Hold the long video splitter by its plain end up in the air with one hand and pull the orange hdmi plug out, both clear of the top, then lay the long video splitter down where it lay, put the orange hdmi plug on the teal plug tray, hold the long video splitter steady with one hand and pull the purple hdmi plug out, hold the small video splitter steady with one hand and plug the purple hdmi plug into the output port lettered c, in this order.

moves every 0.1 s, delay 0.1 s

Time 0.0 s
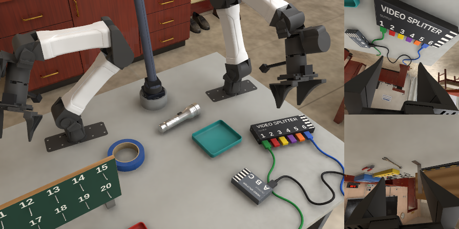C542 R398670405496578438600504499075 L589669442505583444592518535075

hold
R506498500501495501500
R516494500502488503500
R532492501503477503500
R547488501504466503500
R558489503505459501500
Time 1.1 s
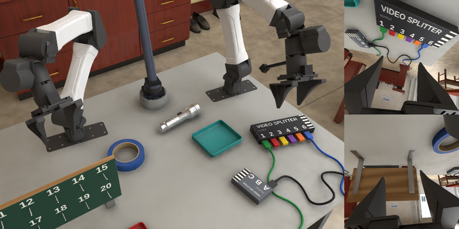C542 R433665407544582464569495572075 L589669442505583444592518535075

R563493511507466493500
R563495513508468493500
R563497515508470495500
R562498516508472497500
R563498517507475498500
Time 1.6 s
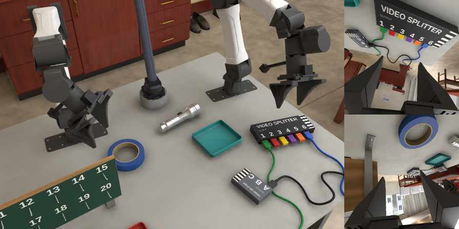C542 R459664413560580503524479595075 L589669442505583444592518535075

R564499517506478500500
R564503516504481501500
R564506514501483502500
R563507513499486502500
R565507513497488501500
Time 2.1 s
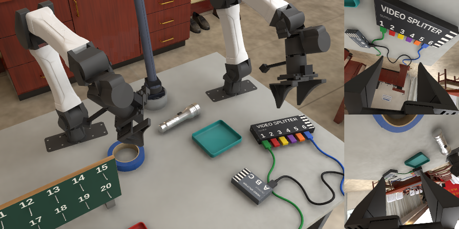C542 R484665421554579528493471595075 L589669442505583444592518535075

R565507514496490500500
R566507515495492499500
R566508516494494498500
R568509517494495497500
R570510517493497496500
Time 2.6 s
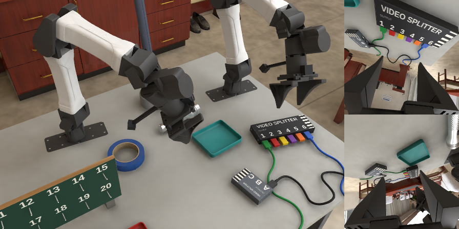C542 R510667427550580532478475594075 L589669442505583444592518535075

R571510516492498495500
R570511518493499494500
R567512521493500493500
R566512522493501492500
R567511522493501491500
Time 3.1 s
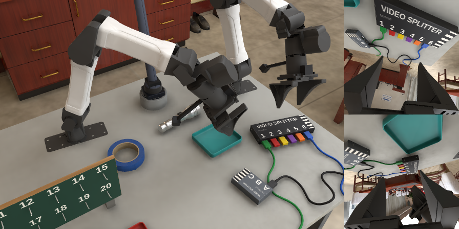C542 R538671433556579525474488596075 L589669442505583444592518535075

R568511522493502489500
R567512522493502488500
R563513522492501488500
R557514519491499488500
R540519514492498491500
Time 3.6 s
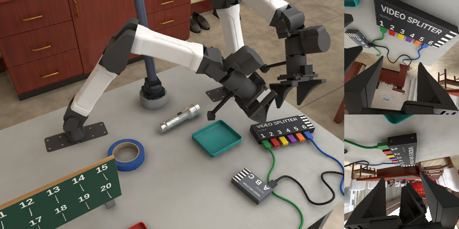C542 R565676440568571515475504597075 L589669442505583444592518535075

R520525509495498496500
R507523506497499499500
hold
R500512505
hold
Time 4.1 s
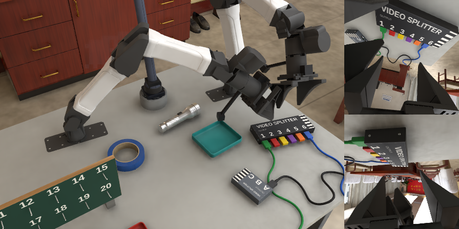C542 R572681443572568512474511596075 L589669442505583444592518535075

hold
R499512495500500502500
R498516488501501503500
R498521485
R497526482501501504500
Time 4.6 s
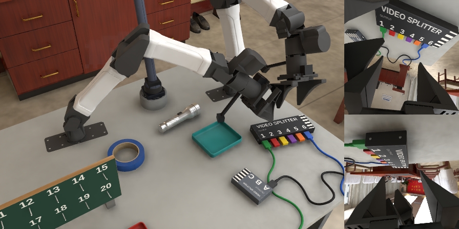C542 R572683441572569512474510596075 L589669442505583444592518535075

R497527485501501503500
R498525491501501502500
R498523496501501502500
R499522499
R501518498502501501500
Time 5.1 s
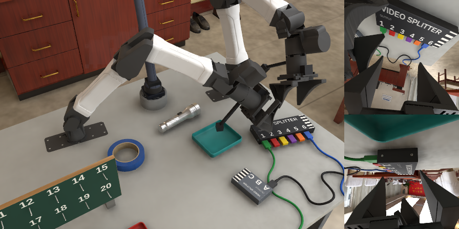C542 R571690437570570511476509597075 L589669442505583444592518535075

R505511495503501499500
R505510495506501500500
R501515498509500503500
R498519501512500505500
R496518502513501506500
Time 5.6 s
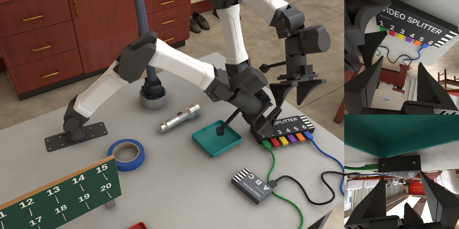C542 R572694436570570516476502597075 L589669442505583444592518535075

R495517503511501506500
R494520503507501507500
R492522502
R491522501503500507500
R490522502503500507483
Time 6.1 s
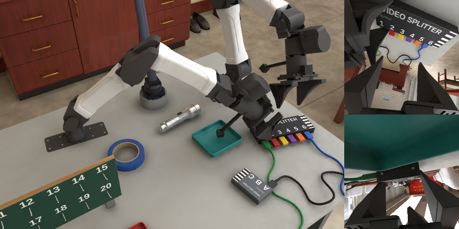C542 R572695437568570522477492597075 L589669442505583444592518535075

hold
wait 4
R509475502502499494500 L501499498501499501460
R524434502501499482500 L502497496503498501460
R526415502500499479500 L504494494504496501460
R524403499500498479500 L505491491505495501474
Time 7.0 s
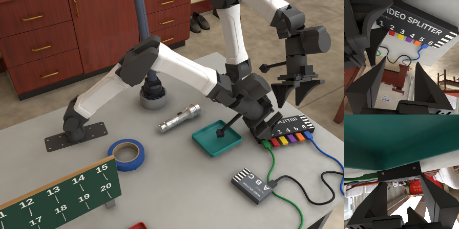C542 R572695437569569522477491597070 L589669442504584446591519536052

R520394496500495480500 L505490489506494502500
R518389496500490479500 L505489488508493502500
R516397492501486480500 L505489486509492501500
R511409488502484481500 L504489485510492500500
R506414486504482482500 L503491485511492500500
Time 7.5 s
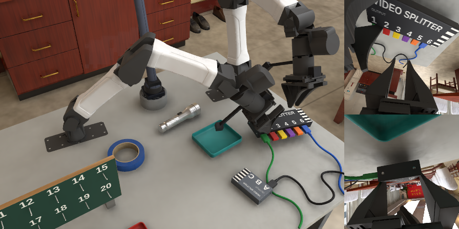C542 R569685436563572529471487595070 L591665438507589454587517546026

R503418484506481481500 L502493485512492500500
R503422484507481479500 L502495487511493499500
R505433485508483478500 L501497489510494498500
R509445490507486478500 L500498493508496498500
R512453495505489480500 L500499495506497499500
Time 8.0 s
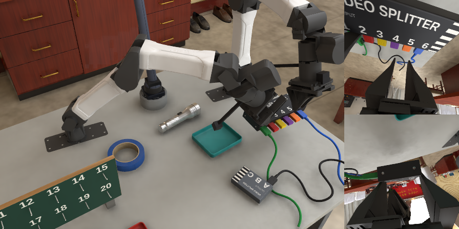C542 R560671429554569549453476585070 L592662433512594469582508557026

hold
R520457499
R522456501500495478500
hold
hold
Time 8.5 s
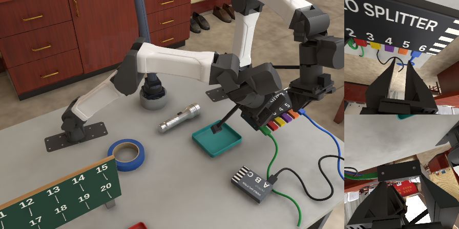C542 R557671427550567556449470581070 L592662432514596474581505559026

hold
hold
hold
hold
R519452502
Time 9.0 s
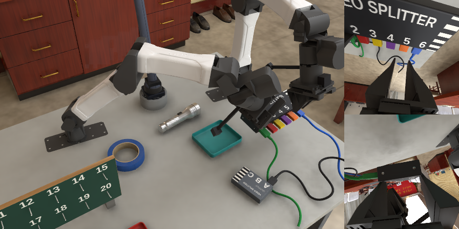C542 R558671427551566555449472581070 L592662432514596474581505559026

hold
hold
hold
hold
hold
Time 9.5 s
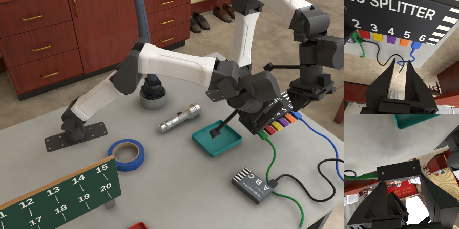C542 R558670427552565556448472581070 L592662432514596474581505559026

hold
hold
L500501499
L497511501503500502500
L493522503504501504500
L492528504505501504500
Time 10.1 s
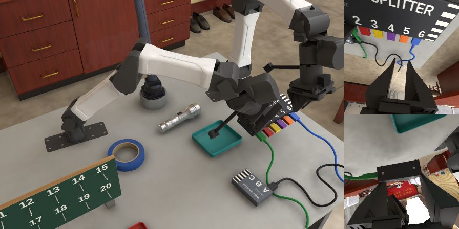C542 R558671427551565556448472580070 L591662432513596474581505559026

L492527504
L494521503501500502500
L495517502499500501500
L495515502
L496513502498500499500
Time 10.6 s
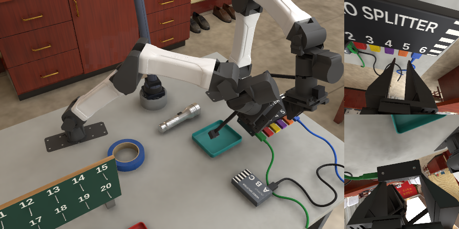C542 R558671427551565556448472580070 L589672433510597478581505558026

L497510501
L498507501
L498504500
hold
hold
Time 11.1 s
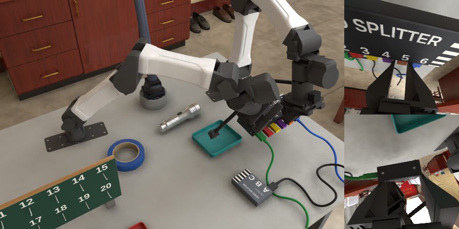C542 R558671427551565556448472580070 L589676434510597477581505558026

L499499500499500500483
hold
hold
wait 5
R505451529508489485500 L512490479489499494500
R492450555517483490500 L526481458480498487500
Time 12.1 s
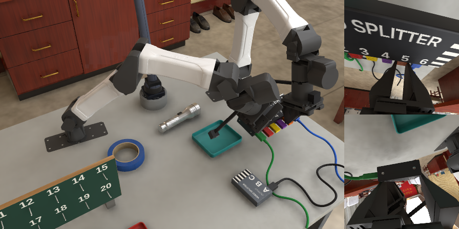C542 R558671428551565556448471580070 L589676434511597477581505558019

R479446574525479494500 L538472438473498483500
R468441594533475498500 L551464421466497479500
R460439609540472502500 L557453410459498474500
R455431620545470503500 L563443400452498470500
R452426625547470504500 L566440395451498470500
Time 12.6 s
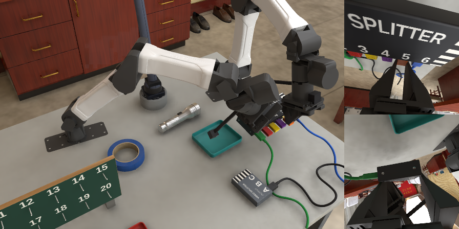C542 R555670432546562563443466575070 L592676429516594471581504558019

R470433592534478498500 L544452431470499482500
R511454512508497484500 L507500492500500500500
R539464459492509473500 L475546540526501515500
R553468431480516468500 L459559565537502522500
R555470417475519468500 L459547568537502522500
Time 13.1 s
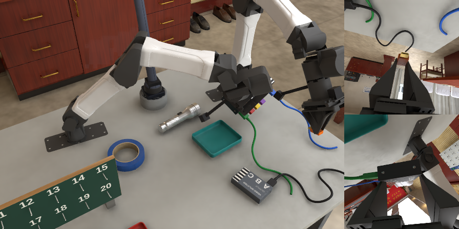C542 R551667447536556575439453564070 L600670415525585454582507557019

R542468434482514473500 L471525547524501515500
R528466462 L484512525513501508500
hold
hold
R518461495496497482500 L495506506
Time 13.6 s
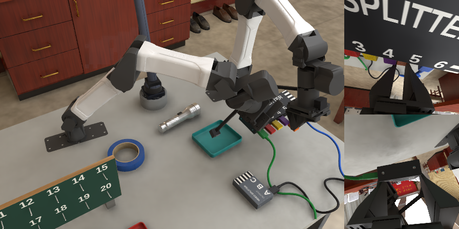C542 R558669428553563556448472580070 L592678429511597477581505558019

hold
hold
hold
R517460497
L496504505
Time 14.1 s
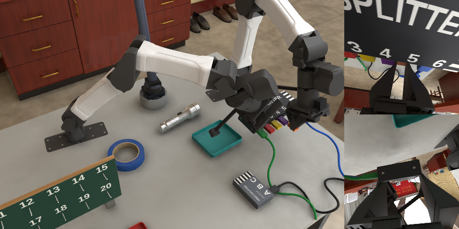C542 R559669428553564556447474581070 L592678429511597477581505558019

R520458504496499482500 L503500500501500501500
R524456513494502480500 L512495495500500500500
R532458518491508479500 L521488492499500499500
R537460525490513478500 L528482492499499499500
R544463527490516476500 L530478495499497499500
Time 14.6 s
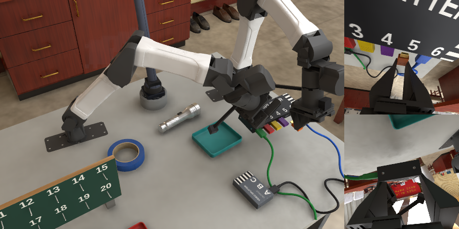C542 R562669431559566547454479586070 L596676428511597477581504558019

R547463524491517474500 L528478497500496500500
R545467518493514474500 L525480499501494501500
R540472511495510475500 L522482501501492501500
R535483506497505478500 L519484502501491501500
R531497503498502482500 L516485503501491501500
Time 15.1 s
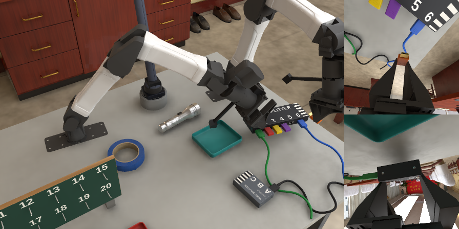C542 R570678438572565525474492596070 L607668427514597479576503565019

R528501500499500486500 L512489501501493500500
R525499498 L509492500501495500500
R522494499498499489500 L506496500
R519494498497499490500
R514501495497500494500
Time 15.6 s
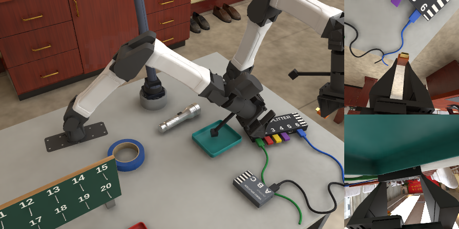C542 R573687439574563524474494596070 L610663427515597480571504570019

R511508495498500497500
R508513495498500500500
R504517495498500504500
R502515495
R502510496498500502500
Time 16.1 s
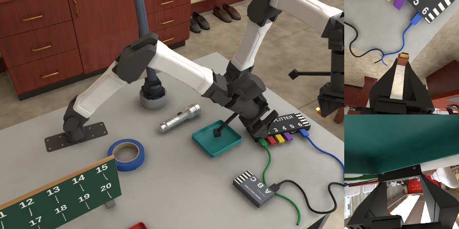C542 R572692438571567524475493596070 L610663427515597480571504570019

hold
hold
hold
R506498495497501498510
hold
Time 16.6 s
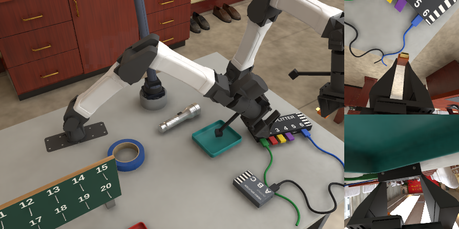C542 R571695439569568524475492596070 L610663427515597480571504570019

R506497494 L502500501
R505485498499500498500 L493498502501503502500
R502472502500499498500 L481495505501509504500
R492464497505501500500 L464490509501518507500
R479461492511503503500 L448486512500526510500
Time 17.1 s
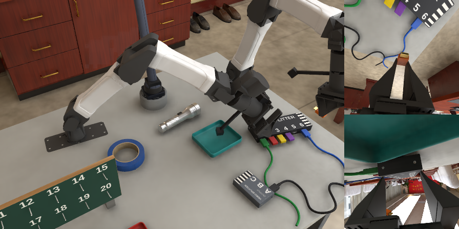C542 R571692438569569523475492597075 L608663428511597480575505566019

R472465487517506504500 L436484516500533511500
R467474480522510504500 L433484518500537511500
R466488475526513506500 L432486519500540509500
R467499473529516509500 L433489518499542507500
R475504472529518512500 L435495516498543504500
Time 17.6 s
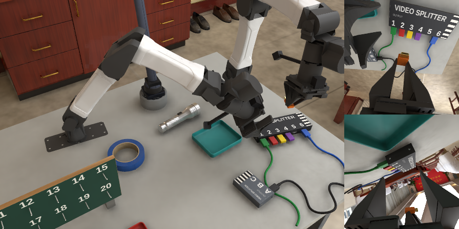C542 R559684431567566534489464592075 L582658434487597481596517522019

R483504471527518513500 L437502514498543502500
R492500469521517511500 L438510511496541501500
R497500466515514509500 L440516508493538501500
R505500460505510505500 L443523503490534502500
R509500455496506502500 L445530499487530503500
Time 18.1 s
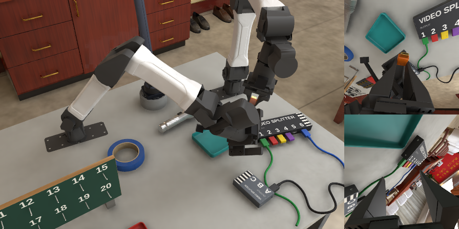C542 R554684418566565538517438577075 L556661438475596487591519462019

R513499448487503499500 L449536496486526503500
R517498440480502497500 L453539495484524504500
R520499433474501496500 L461539495485521503500
R522500429470500495500 L469537497486518503500
R521500431469499495500 L479531499490513502500
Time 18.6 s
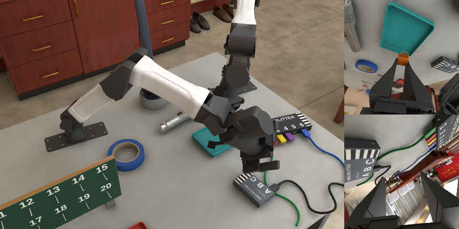C542 R561683395569570519519457588075 L536677436464591479570511429019

R520500437471499496500 L487524501493508502500
R515500451476500497500 L493515501496505501500
R510501465482500498500 L497509502
R503503479 L498505501
R502503488495500499500 L498502501499501501500
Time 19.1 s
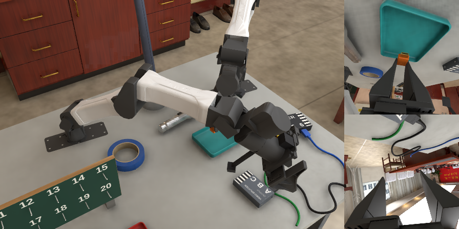C542 R567681374573569495516490598075 L533685436461589476563506423019

L498501501
hold
R500497494498501499500
hold
L501505500500500500500
